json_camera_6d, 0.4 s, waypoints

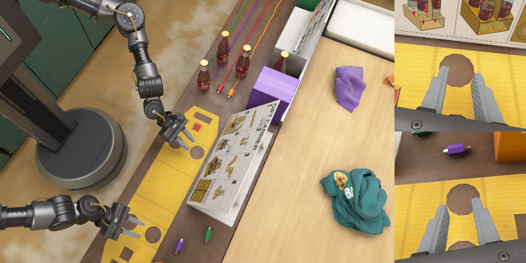R -205 343 1006, 71 47 53, -31 88 -36, 30. L -32 47 1136, 61 65 45, -57 76 -31, 30. Base. Camera 1125, -1 -38 -92
{"right": {"position": [-0.205, 0.343, 1.006], "rotation": [0.634, -0.091, -0.768, -0.314, 0.877, -0.364], "gripper": 0.030}, "left": {"position": [-0.032, 0.047, 1.136], "rotation": [0.547, 0.069, -0.834, -0.571, 0.759, -0.312], "gripper": 0.030}, "base": [0.000, 0.000, 0.000]}

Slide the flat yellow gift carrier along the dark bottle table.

{"right": {"position": [-0.196, 0.347, 1.011], "rotation": [0.626, -0.088, -0.775, -0.323, 0.875, -0.360], "gripper": 0.030}, "left": {"position": [-0.031, 0.048, 1.135], "rotation": [0.547, 0.069, -0.834, -0.571, 0.759, -0.312], "gripper": 0.030}, "base": [0.000, 0.000, 0.000]}
